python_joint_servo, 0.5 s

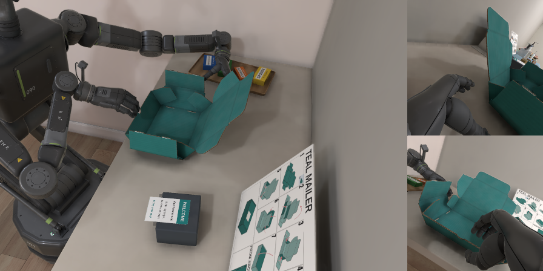R joints 67 11 -75 135 9 -97 78, 375 108 894, 29 37 -89, 87 29 40, 35, tips 15 22 124, 21 72 125, 4 72 125, -12 72 122, -28 74 109. L joints 57 48 -15 45 109 -93 -13, 551 403 858, -27 -83 -50, -95 30 1, 96, tips 15 12 123, 21 -106 124, 4 -107 126, -12 -107 122, -28 -104 102. Torso joints 188. Base. Camera 978 -587 1674, -29 64 -71, 89 45 4
right.servo_j([1.164, 0.184, -1.317, 2.350, 0.149, -1.688, 1.368])
right.gripper.move(0.035)
right.move_thumb(0.015, 0.022, 0.124)
right.move_index(0.021, 0.072, 0.125)
right.move_middle(0.004, 0.072, 0.125)
right.move_ring(-0.012, 0.072, 0.122)
right.move_little(-0.028, 0.074, 0.109)
left.servo_j([1.000, 0.843, -0.259, 0.785, 1.898, -1.628, -0.229])
left.gripper.move(0.096)
left.move_thumb(0.015, 0.012, 0.123)
left.move_index(0.021, -0.106, 0.124)
left.move_middle(0.004, -0.107, 0.126)
left.move_ring(-0.012, -0.107, 0.122)
left.move_little(-0.028, -0.104, 0.102)
torso.move(0.188)
base.move(0.000, 0.000, 0.000)

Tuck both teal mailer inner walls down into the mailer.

right.servo_j([1.123, 0.221, -1.335, 2.264, 0.129, -1.566, 1.356])
right.gripper.move(0.019)
right.move_thumb(0.015, 0.029, 0.124)
right.move_index(0.021, 0.062, 0.125)
right.move_middle(0.004, 0.062, 0.125)
right.move_ring(-0.012, 0.062, 0.122)
right.move_little(-0.028, 0.064, 0.109)
left.servo_j([0.975, 0.835, -0.253, 0.827, 1.899, -1.602, -0.208])
left.move_thumb(0.014, 0.012, 0.123)
left.move_index(0.022, -0.106, 0.124)
left.move_middle(0.004, -0.106, 0.126)
left.move_ring(-0.013, -0.107, 0.122)
